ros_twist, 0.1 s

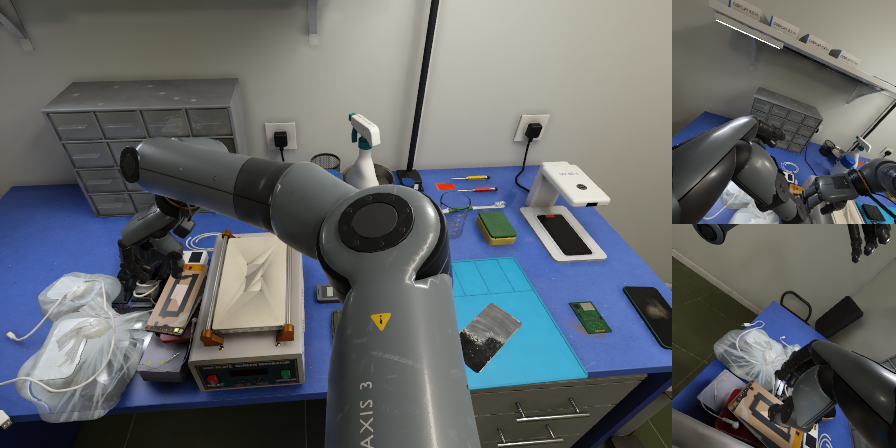R 631 53 174, -4 -1 -100, 8 100 -1, 35, tips 17 22 124, 26 73 125, 6 73 125, -13 40 66. L 577 246 393, 20 -82 -54, -96 -27 5, 96, tips 17 13 122, 29 -106 124, 6 -107 125, -18 -107 121. Camera 174 -203 659, 75 -6 -66, -8 -100 1

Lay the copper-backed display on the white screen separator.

right_twist: {linear: {x: 0.000, y: 0.000, z: 0.000}, angular: {x: 0.00, y: 0.00, z: 0.00}}
right_gripper: {position: 0.030}
right_thumb: {thumb_x: 0.000, thumb_y: 0.000, thumb_z: 0.000}
right_index: {index_x: 0.000, index_y: 0.000, index_z: 0.000}
right_middle: {middle_x: 0.000, middle_y: 0.000, middle_z: 0.000}
right_ring: {ring_x: 0.000, ring_y: 0.000, ring_z: 0.000}
left_twist: {linear: {x: 0.000, y: 0.000, z: 0.000}, angular: {x: 0.00, y: 0.00, z: 0.00}}
left_gripper: {position: 0.096}
left_thumb: {thumb_x: 0.000, thumb_y: 0.000, thumb_z: 0.000}
left_index: {index_x: 0.000, index_y: 0.000, index_z: 0.000}
left_middle: {middle_x: 0.000, middle_y: 0.000, middle_z: 0.000}
left_ring: {ring_x: 0.000, ring_y: 0.000, ring_z: 0.000}
